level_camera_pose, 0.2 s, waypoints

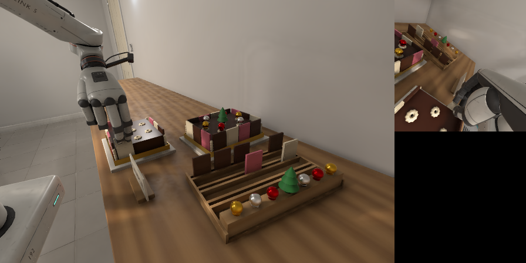R -231 223 503, 1 100 -2, 50 -2 -87, 2, tips 21 54 176, 34 77 178, 9 78 178, -15 61 79, -31 60 73. Camera 1121, -3 41 91, 100 6 0
R442556376501600498550498413002t500500500i500500500m500500500r500500500l500500500

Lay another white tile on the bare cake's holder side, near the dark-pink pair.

R442559376500600498550498414000t501508497i499496498m499496498r500501500l501500500
